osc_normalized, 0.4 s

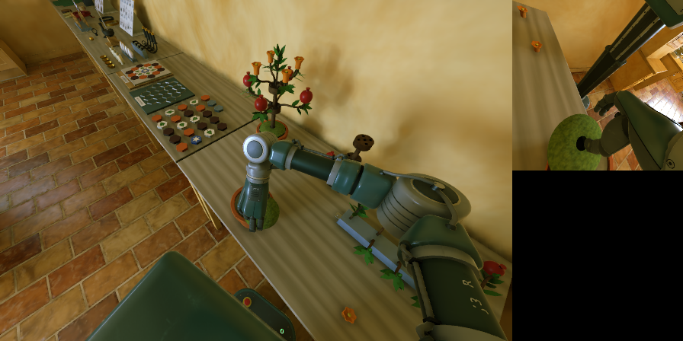R 317 165 985, 10 4 -99, -92 -37 -10, 53, tips 15 13 125, 23 81 125, 6 81 126, -10 40 66, -21 39 60. Base. Camera 116 41 1513, 50 34 -79, 56 -83 0

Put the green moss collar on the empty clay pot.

[-0.011, 0.004, -0.135, 0.000, 0.000, 0.000, -0.12, 0.000, 0.000, 0.000, 0.000, 0.000, 0.000, 0.000, 0.000, 0.000, 0.000, 0.000, 0.000, 0.000, 0.000, 0.000, 0.000, 0.000, 0.000]
